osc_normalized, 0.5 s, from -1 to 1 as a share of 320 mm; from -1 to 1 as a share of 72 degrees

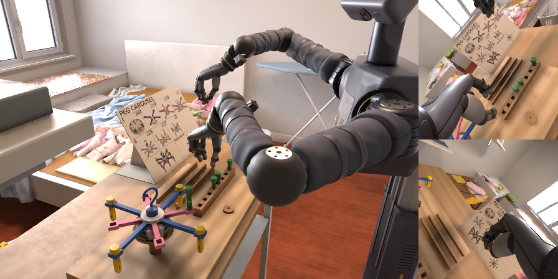R 545 -142 1145, 14 2 -99, 98 17 14, 0, tips 12 43 122, 21 50 125, 4 51 126, -12 51 122, -27 53 109. L 492 90 1040, 1 0 -100, -78 62 0, 31, tips 15 -24 124, 24 -70 125, 6 -70 125, -10 -40 66, -22 -39 60. Base. Camera 328 914 1486, 17 -89 -41, -98 -19 0

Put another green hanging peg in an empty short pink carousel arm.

[0.000, 0.000, 0.000, 0.000, 0.000, 0.000, 1.00, 0.000, 0.000, 0.000, 0.000, 0.000, 0.000, 0.000, 0.000, 0.000, 0.000, 0.000, 0.000, 0.000, 0.000, 0.000, -0.018, -0.191, -0.122, -0.004, 0.002, 0.478, 0.34, 0.000, 0.000, 0.000, 0.000, 0.000, 0.000, 0.000, 0.000, 0.000, 0.000, 0.000, 0.000, 0.000, 0.000, 0.000, 0.000, 0.000, 0.000]
